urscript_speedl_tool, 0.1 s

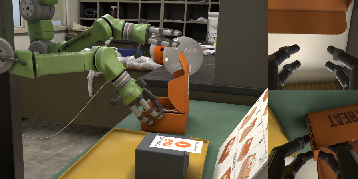R 78 318 1036, 69 73 2, 20 -21 96, 4, tips 18 -11 146, 18 9 146, -18 14 146, -18 -6 146. L 144 73 1154, 97 11 -21, 21 0 98, 53, tips 18 34 147, 18 -35 147, -18 -34 147, -18 34 147. Base. Camera 369, 1 22 98, 100 -3 0

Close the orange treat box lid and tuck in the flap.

speedl(in_tool([-0.003, -0.002, 0.007, 0.00, 0.00, 0.00]), a=5) # right
rq_move(255) # right
set_thumb([0.000, 0.000, 0.000]) # right
set_index([0.000, 0.000, 0.000]) # right
set_middle([0.000, 0.000, 0.000]) # right
set_ring([0.000, 0.000, 0.000]) # right
speedl(in_tool([0.069, -0.011, 0.044, 0.00, 0.00, 0.00]), a=5) # left
rq_move(148) # left
set_thumb([0.000, 0.000, 0.000]) # left
set_index([0.000, 0.000, 0.000]) # left
set_middle([0.000, 0.000, 0.000]) # left
set_ring([0.000, 0.000, 0.000]) # left
set_base([0.000, 0.000, 0.00])
